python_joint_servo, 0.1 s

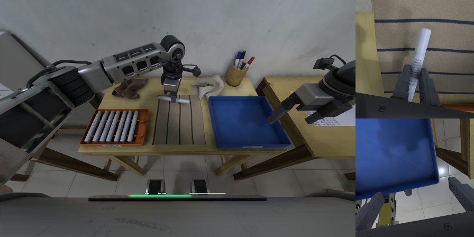R joints -7 102 4 129 97 -80 39, 310 -348 138, 0 0 -100, 0 -100 0, 110. L joints 72 11 -77 77 -109 95 -40, 481 15 52, 0 0 -100, -98 21 0, 16. Torso joints 330. Base. Head 0 56. Camera 111 0 441, 56 0 -83, 0 -100 0
right.servo_j([-0.125, 1.786, 0.069, 2.251, 1.701, -1.392, 0.689])
right.gripper.move(0.110)
left.servo_j([1.250, 0.198, -1.343, 1.339, -1.911, 1.652, -0.692])
left.gripper.move(0.016)
torso.move(0.330)
base.move(0.000, 0.000, 0.000)
head.move(-0.001, 0.980)

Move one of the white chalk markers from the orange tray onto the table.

left.servo_j([1.243, 0.121, -1.346, 1.222, -1.943, 1.622, -0.571])
left.gripper.move(0.012)
head.move(-0.003, 0.978)
